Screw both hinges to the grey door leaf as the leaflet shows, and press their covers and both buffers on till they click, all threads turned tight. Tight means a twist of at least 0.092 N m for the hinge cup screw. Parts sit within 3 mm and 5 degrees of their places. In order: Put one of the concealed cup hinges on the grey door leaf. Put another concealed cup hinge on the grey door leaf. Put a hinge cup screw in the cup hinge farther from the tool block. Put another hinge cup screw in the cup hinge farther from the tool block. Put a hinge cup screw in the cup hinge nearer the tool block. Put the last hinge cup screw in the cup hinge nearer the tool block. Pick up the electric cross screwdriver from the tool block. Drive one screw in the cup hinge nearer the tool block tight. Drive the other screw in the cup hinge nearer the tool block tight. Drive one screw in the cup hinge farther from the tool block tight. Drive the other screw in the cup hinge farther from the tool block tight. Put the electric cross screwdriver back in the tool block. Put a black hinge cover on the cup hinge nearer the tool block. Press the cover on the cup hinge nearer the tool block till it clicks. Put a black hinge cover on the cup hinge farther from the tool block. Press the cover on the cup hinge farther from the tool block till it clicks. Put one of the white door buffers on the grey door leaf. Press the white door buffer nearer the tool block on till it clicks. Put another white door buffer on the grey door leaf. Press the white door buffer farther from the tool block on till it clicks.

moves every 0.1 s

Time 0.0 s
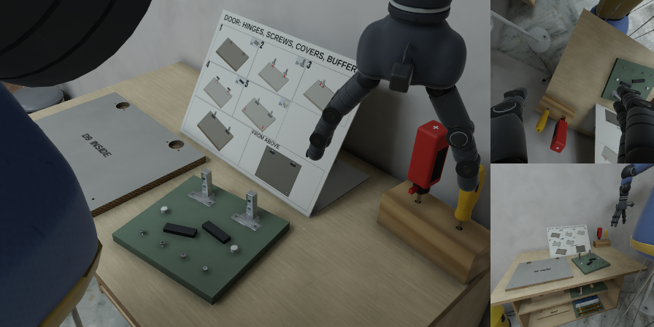C536 R540597379500600500409499542152t500408677i515590678m485590678e597460303

R498499499
B498504502
B493515506
B487528511
R493496501 B482540515
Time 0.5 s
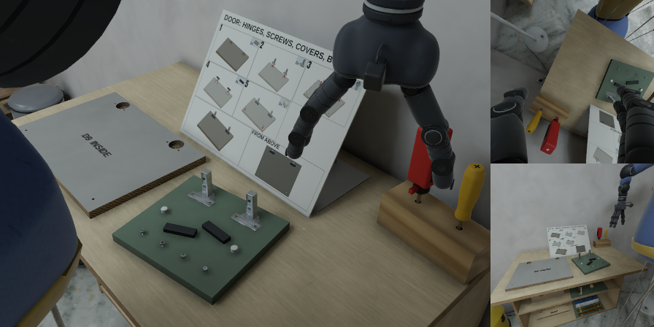C536 R531597381499600500408499540152t500408677i515590678m485590678e590459306

B478549519
B475553521
B475552520
B478547518
B483538515
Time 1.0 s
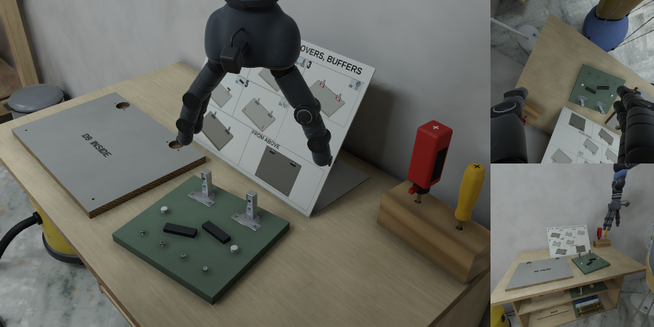C536 R496596389500600500406500534152t500408677i515590678m485590678e563460318

B489525510
hold
hold
hold
hold
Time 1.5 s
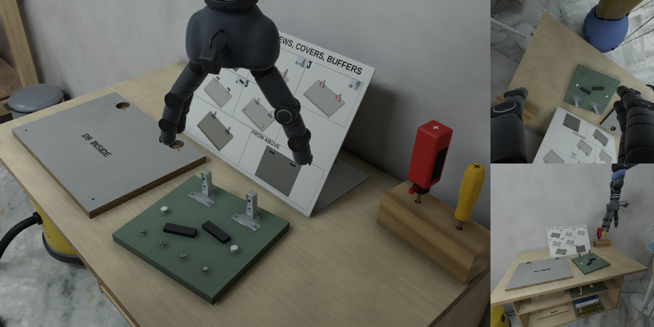C536 R492597391499600500405499533152t500408677i515590678m485590678e556461320

hold
hold
hold
hold
hold
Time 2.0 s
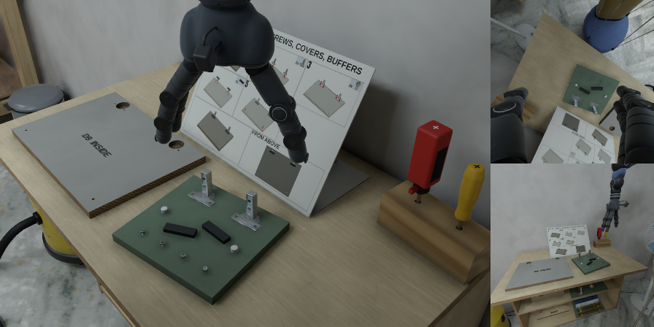C536 R491597391499600500405499532152t500408677i515590678m485590678e556460321

hold
hold
hold
hold
hold
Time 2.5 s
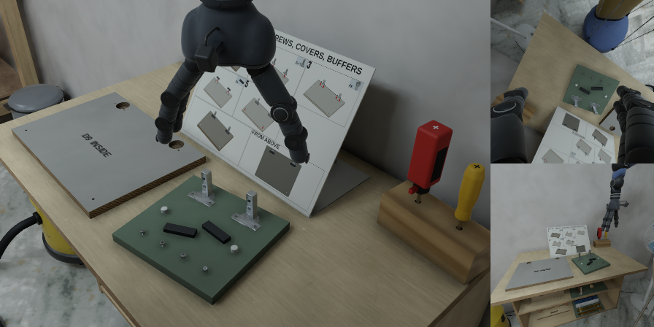C536 R491597391499600500405499532152t500408677i515590678m485590678e556460321

hold
hold
hold
hold
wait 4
R499499499
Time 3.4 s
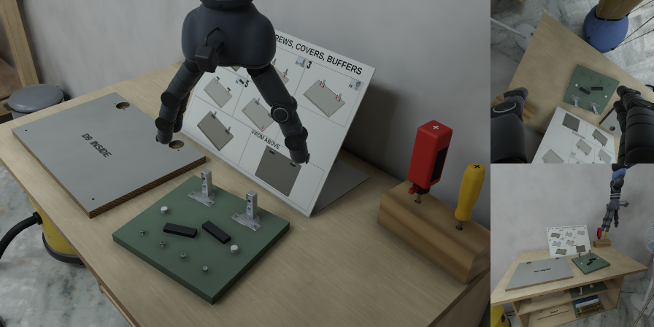C536 R491597391499600500405499532152t500408677i515590678m485590678e556460321

R500499499
R500498498500501500500
R501498498
R501498498500501499500
R502498498501502499500e501502491
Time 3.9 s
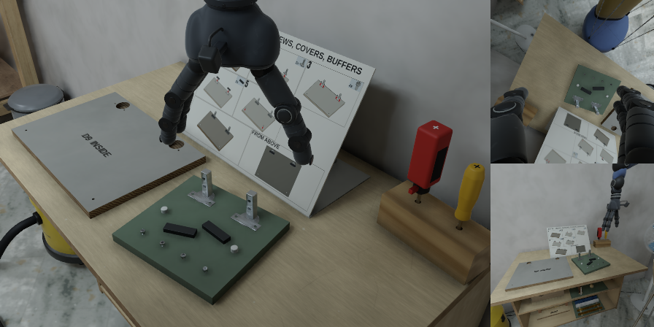C536 R493596390500600500406500534152t500408677i515590678m485590678e556460319

R502498498e501502489
R503498498500502500500e502504488
R503498497500502500500e502506488
R503498497500502500500e502505488
R504498497501503500500e501505487
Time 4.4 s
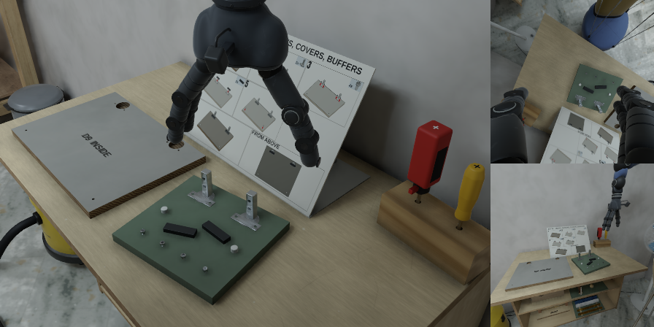C536 R495596389499600501407499537152t500408677i515590678m485590678e556460316

R504499496
R505498496501503499500
R505498496500503499500e502504487
R505498496500503500500e500503487
R505498496500503500500e501504485
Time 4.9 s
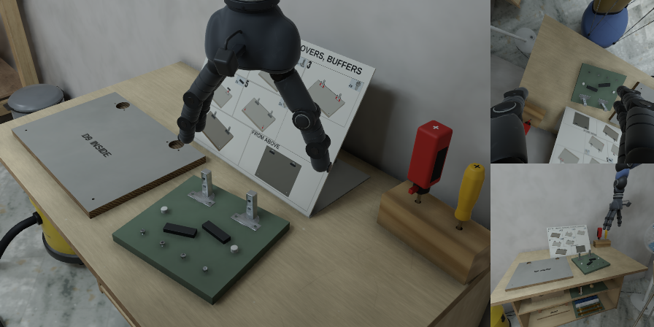C536 R498596388500600502409499542152t500408677i515590678m485590678e556460310

R505499495501504500500e501507483
R506499495501504499500e502507483
R506499495501504500500e501508483
R506499495500504500500e502508483
R505499495500504500500e502508484
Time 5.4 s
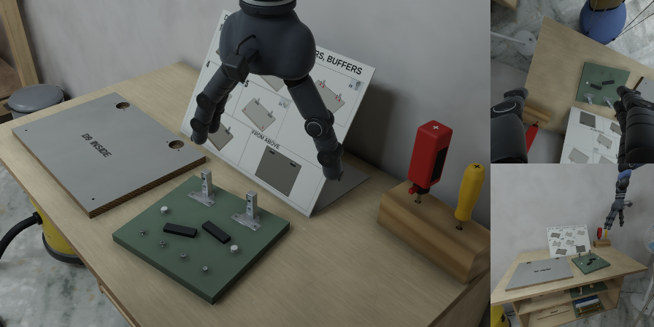C536 R502596385499600503413498549152t500408677i515590678m485590678e556462303

R505500495501504500500e501509483
R505500495501504500500e502510481
R505500494501504500500e501511481
R505500494501504500500e501511481
R505501494501505501500e500511482
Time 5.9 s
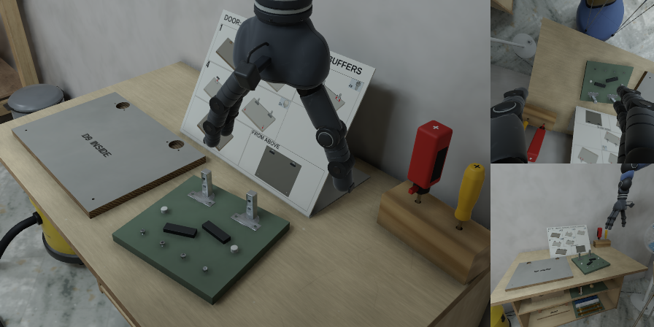C536 R506597383499600505417496555152t500408677i515590678m485590678e557465295

R505501495501505501500
R504501495501504501500
R503502495501504501500e500513485
R503503495500505501500
R502503495501505501500
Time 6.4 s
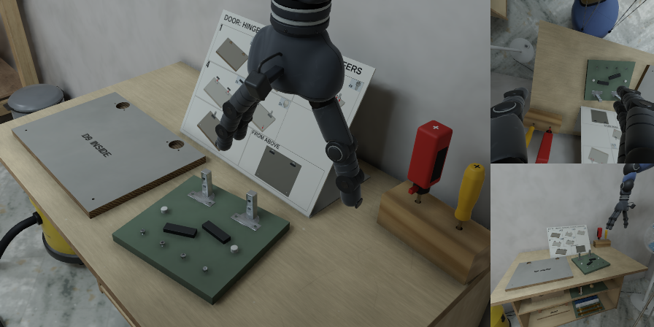C536 R509599380496600506422493562152t500408677i515590678m485590678e557470288

R501503495501504501500
R501503495501504501500
R501504496501504501500
R500505497501504502500
R499505497501504502500e500516486
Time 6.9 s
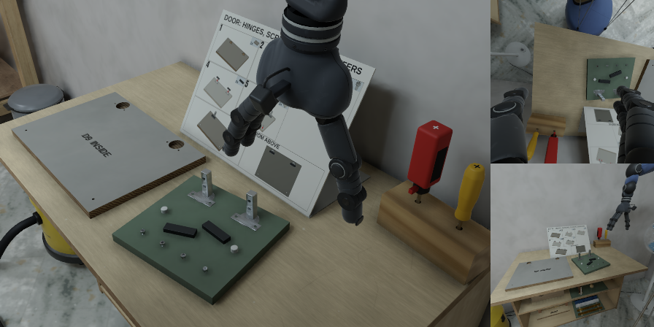C536 R510601378494599509427489567152t500408677i515590678m485590678e557477280

R498505498501504502500e501518486
R498505498501504502500e500518488
R498506499501504502500e500516489
R497507499501504502500e500516490
R496506500501504503500e499515492
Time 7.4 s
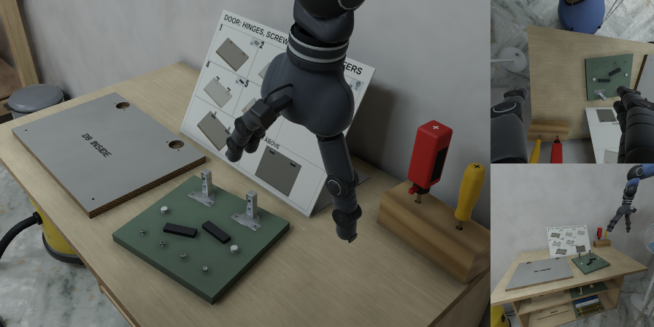C536 R510605378490599511433485572152t500408677i515590678m485590678e558487274

R494506501501503503500e500515491
R494507501501503503500e499514494
R493507502501503503500e500514494
R493508502500503502500e502514495
R492507503500502502500e502513498
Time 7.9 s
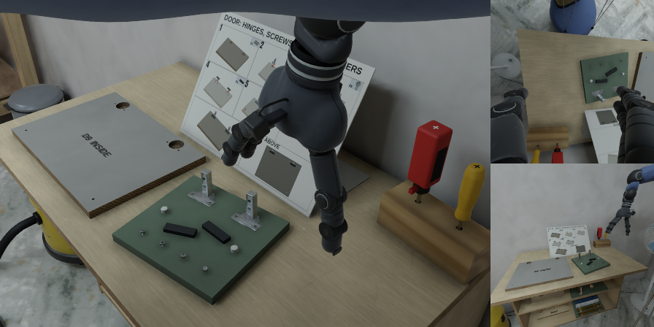C536 R507610379485598513438481576152t500408677i515590678m485590678e559497272

R492508504501502503500e500513497
R491507504501502503500e500512496
R491507505501502503500e500512500
R490507505500501503500e502512500
R489507506500501503500e502514502
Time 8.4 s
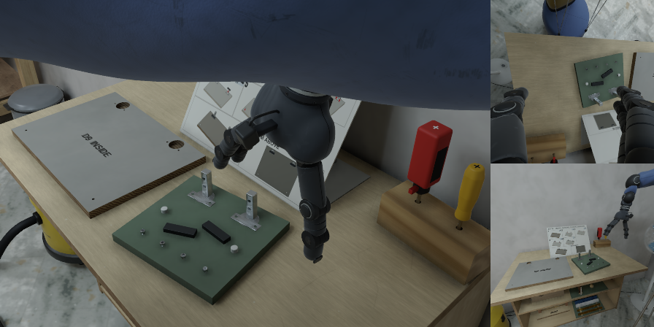C536 R503614381480597515441476577152t500408677i515590678m485590678e560507272

R489507506500501502500e502513503
R489506507501501502500e502511503
R488506507501501503500
R487506509501500503500
R487507508500500502500
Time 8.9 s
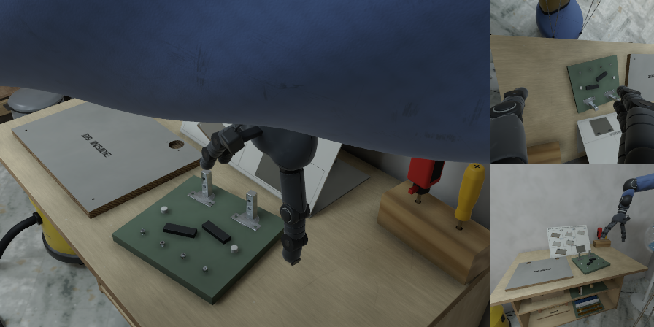C536 R497618385475596515443473578152t500408677i515590678m485590678e562515276

R488506508500500502500
R488505509500500502500
R488504509500499502500
R487504509e503507510
R487504509500499501500
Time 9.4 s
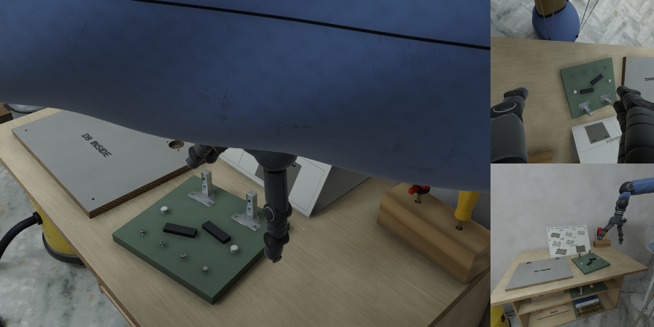C536 R492621390472595515444471577152t500408677i515590678m485590678e563523281

R486504511500499501500e504503514
R487505510500499502500e503502513
R488502510500499501500e503500514
R486502511500498501500e503503517
R487503511499498501500e503505517
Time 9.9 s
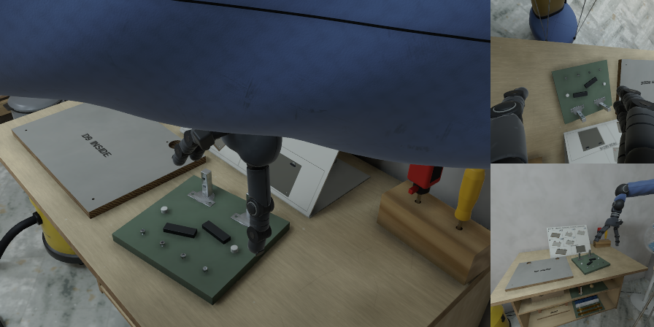C536 R486624395470594514442470576152t500408677i515590678m485590678e564527291

R489502509499498500500e503502515
R490501508500498500500e502499513
R490501508500498500500e502499512
R491501508499498500500e502500515
R492501508499498499500e502500516
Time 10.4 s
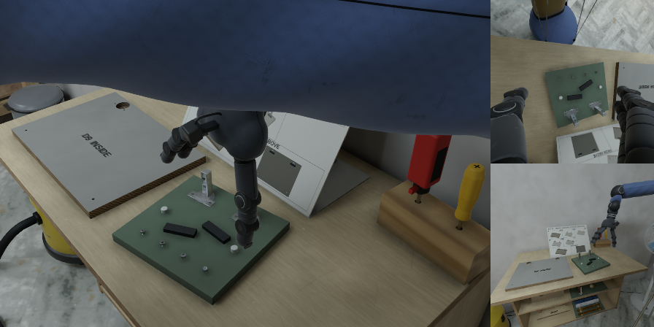C536 R482625400469594511439471574152t500408677i515590678m485590678e566528300

R492500508499498499500e502498515
R493500507499498499500e501498515
R494499507499498498500e502496514
R494499506499498498500e502495513
R495499506499498498500e502494512
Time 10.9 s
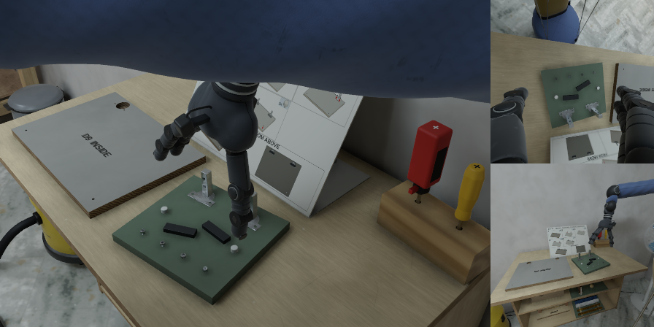C536 R479625404471595509436474573152t500408677i515590678m485590678e566527310

R496499506499498498500e501494514
R497499506499498498500e501493513
R497498506499498498500e501492512
R498498505499499497500e501491512
R499498505499499497500e500492513
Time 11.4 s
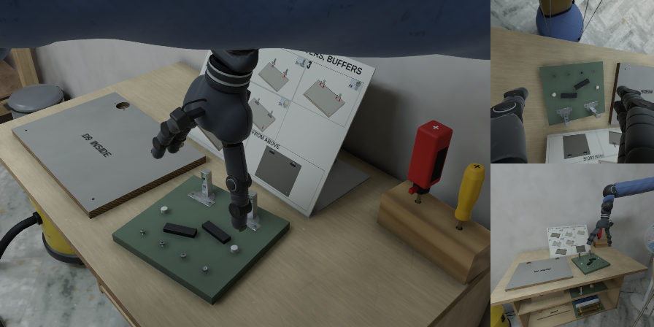C536 R478626407475597506433478571152t500408677i515590678m485590678e567523319

R499498505499498497500e501491510
R500497504499498497500e500491511
R501498504499499497500e500491510
R501497504499499497500e500488510
R501497504500499497500e500489510
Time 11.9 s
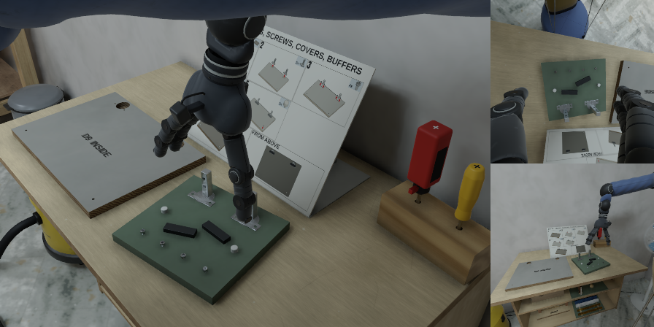C536 R479625409479598504430482569152t500408677i515590678m485590678e566518327

R502496503500499497500
R502497502499499497500
R503496503499499496500
R503496503499499496500
R504496502499499497500
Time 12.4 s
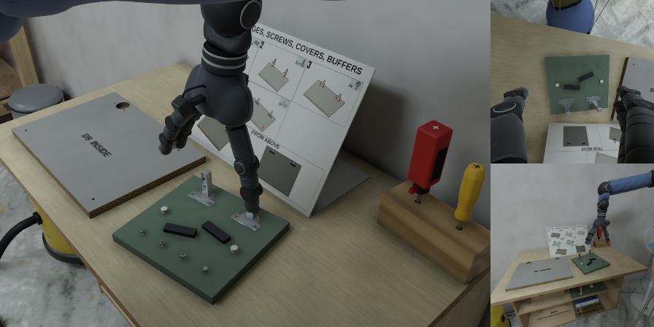C536 R482624411485599503428487568152t500408677i515590678m485590678e566515332

R504497502499499497500e499475508
R504496502499499497500e498472511
R505495503500499496500e497478510
R505497501499500497500e498488505
R504496501499500497500e499492504
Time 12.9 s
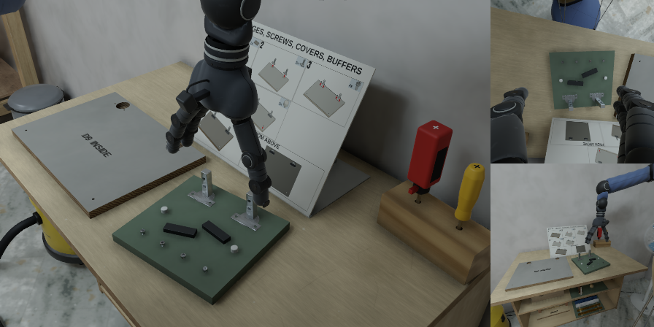C536 R485623412490599501427491568152t500408677i515590678m485590678e565505337

R505495501499500497500e499490504
R505496501500500497500e499490502
R504496501500500497500e499491502
R503496501500499497500e499494502
R504496501e498494501
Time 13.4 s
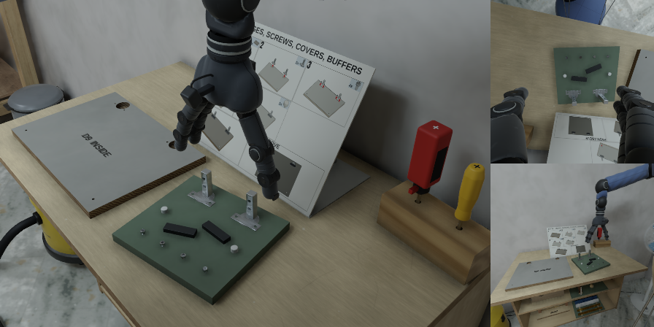C536 R488621413494600501426495567152t500408677i515590678m485590678e564500340

R504496500499500498500e499494501
R504496500499500498500e498494503
R503496500500500498500e498495502
R502496500500500498500e499496500
R502496500500500498500e499496500
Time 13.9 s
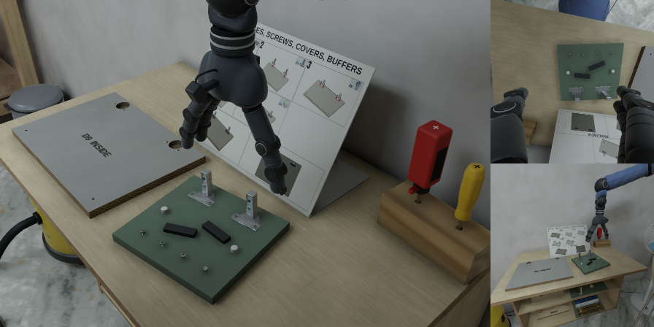C536 R491620414498600500426498567152t500408677i515590678m485590678e563496342

R502498500e499497500
R502497500500500499500
R501497500500500499500
R500498499
R500497500500500499500
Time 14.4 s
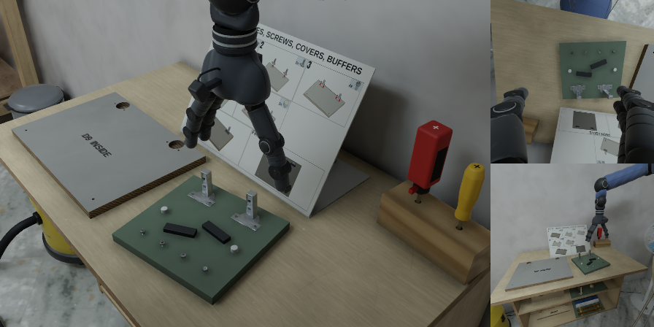C536 R492620414499600500426499567152t500408677i515590678m485590678e563495342

hold
R499498500500500499500
R499499499
hold
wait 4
R497497499
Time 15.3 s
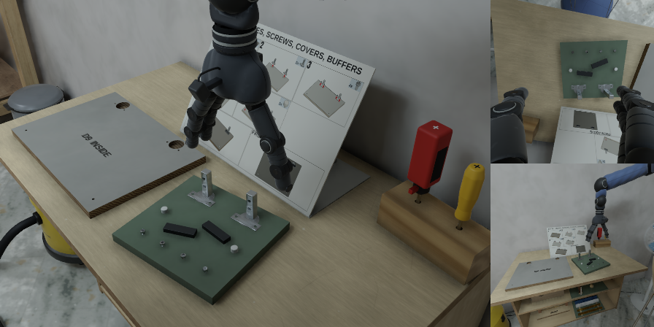C536 R492619414500600500426500567152t500408677i515590678m485590678e563494343

R496497499
hold
hold
R499494500t500501500i500499500m500499500e500496496
R500491502500501500500t500510500i500490500m500490500
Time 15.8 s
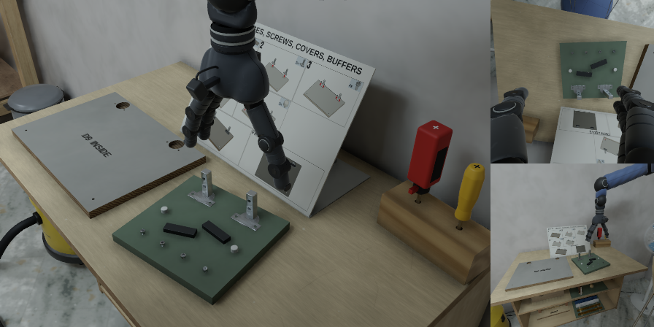C536 R492618414500600500426500567152t500408677i515590678m485590678e562493343

R501494505500503500500t500512500i500488500m500488500
R502501509500506500500t500511499i500489499m500489499
R504505512500507500500t500508499i500490499m500490499
R504507514500507500500t500507500i500489500m500489500
R504508514500507500500t500506500i500488500m500488500
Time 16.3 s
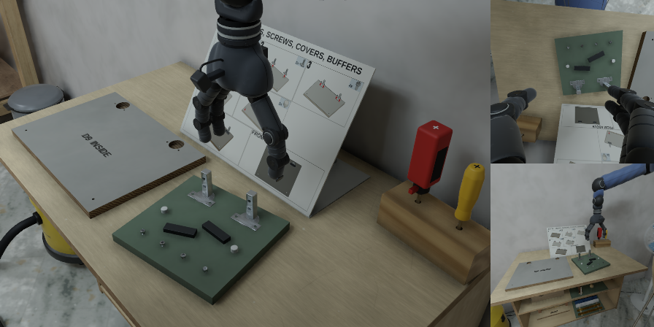C536 R494619419500600500433500574125t500425677i515572678m485572678e562493346

R504508513500507499500t500506500i500488500m500488500
R504507513501507499500t500507500i500488500m500488500
R504507513501508500500t500508500i500488500m500488500
R504508513500507500500t500508500i500488500m500488500e499504507
R504509512500507500500t500509500i500488498m500488498e499503507
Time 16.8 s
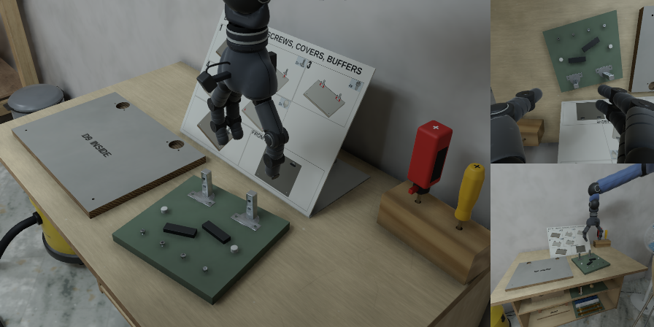C536 R497624426500600500443500582096t500435677i515554678m485554678e560495352

R503511511501506500500t500509500i500488493m500488493e499505506
R503513509501505500500t500510500i500488487m500488487
R502516507501504499500t500510500i500487485m500487485
R501519506500503499500t500510498i500489489m500489489
R500522504500502500500t500512490i500490494m500490494
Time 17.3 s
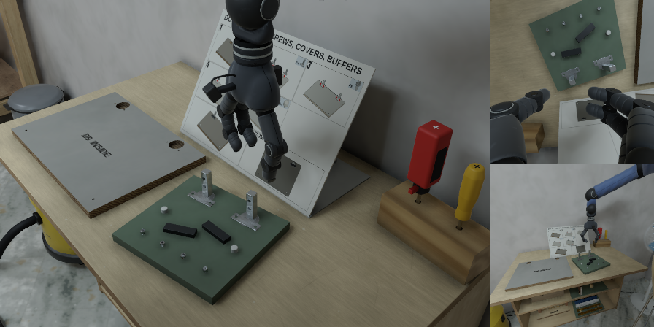C536 R499633432500600500451500587060t500450676i515533662m485533662e559499357

R500524503501502500500t500512485i500491498m500491498e502522501
R500525501t500511485i500494500m500494500e502528499
R499524499t500510491i500496500m500496500e502524499
R498519499t500508496i500498500m500498500
R498512500t500507499
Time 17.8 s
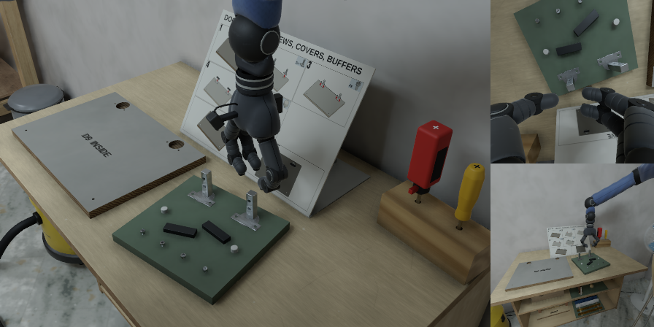C536 R499645433500600500453500588034t500468659i515524660m485524660e559509359

R498507499t500505500
R499502499t500505500
R499500499t500504499i500499499m500499499
Rt500502500i500499500m500499500
Rt500501499i500498499m500498499
Rt500500501i500500501m500500501
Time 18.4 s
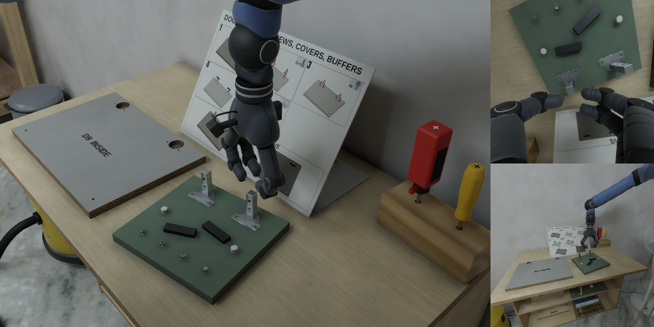C536 R499648433500600501452499588026t500475659i515523660m485523660e559510359

Ri500501500m500501500
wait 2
R499502499
R500507499
R500511499
R499512499
R499512499
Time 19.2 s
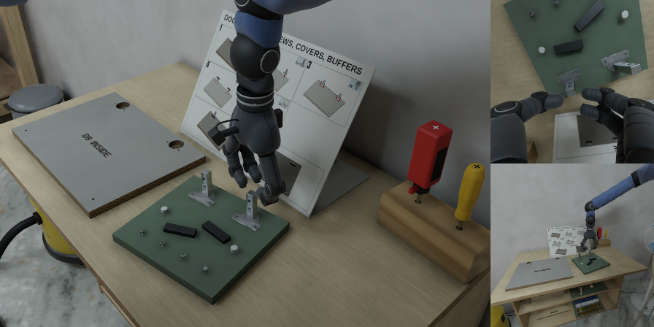C536 R499652432500600500452500588026t500475659i515524660m485524660e559513360

R499512499
R499510499
R498508499
R498504499
R499501500
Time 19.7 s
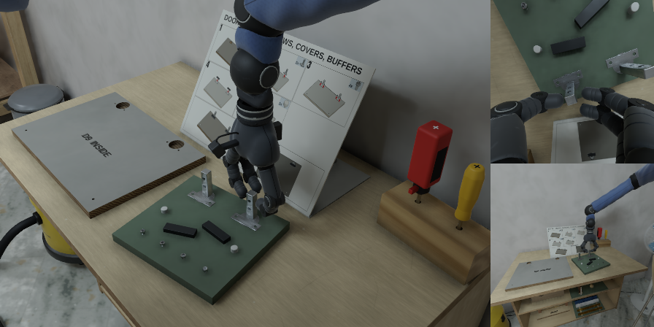C536 R499658432500600500453500588026t500475659i515524660m485524660e559516361

R499499500
hold
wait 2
Rt500506499i500495500m500495500
hold
hold
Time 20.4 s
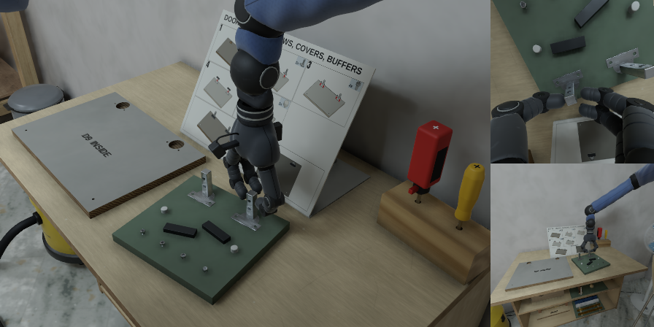C536 R499658432500600501453499588019t500479659i515521660m485521660e559516361

Rt500503500i500495500m500495500
Ri500495500m500495500
Rt500502500i500495500m500495500
Rt500503500i500495500m500495500
Rt500499500i500500501m500495500
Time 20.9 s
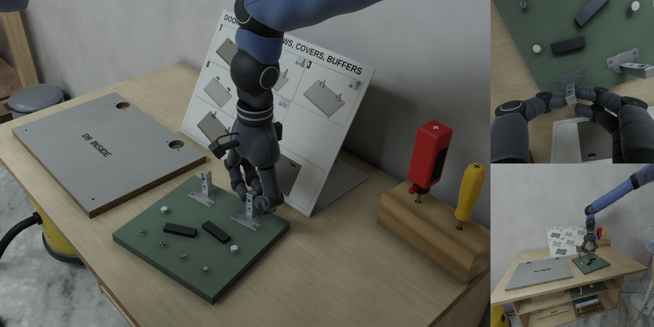C536 R499658432500600501453499588010t500482659i515515660m485514660e559516361

Ri500501500m500495500
Rm500495500
Rt500501500i500499499m500501500
Rt500504499i500497499m500500499
Rt500506497i500495498m500498498
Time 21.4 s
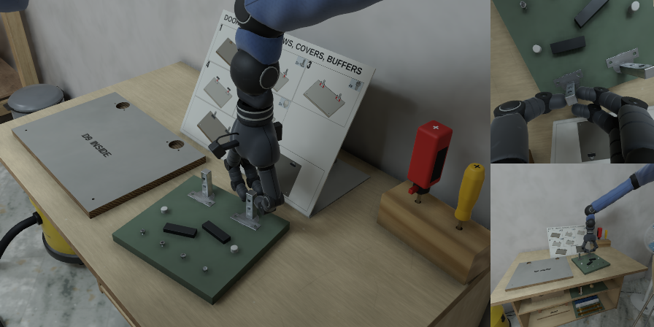C536 R499658432500600501453499588008t500482659i515515660m485510660e559516361

Rt500506497i500494498
Rm500497499
hold
Ri500493497
Rt500506497
Rm500499500
R499496499
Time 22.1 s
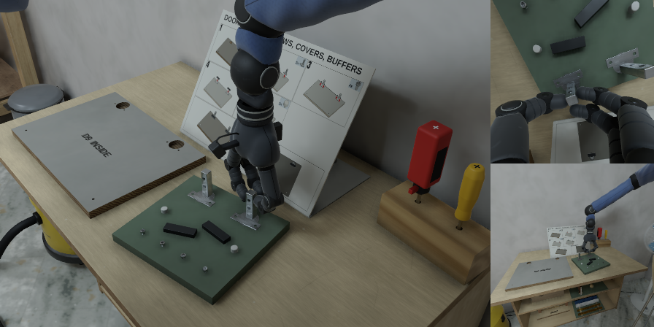C536 R499658432500600501453499588005t500483659i515515660m485507658e559516361

R499491499e501494499
R498485500
R498479500
R497479504
R496484510499501500500
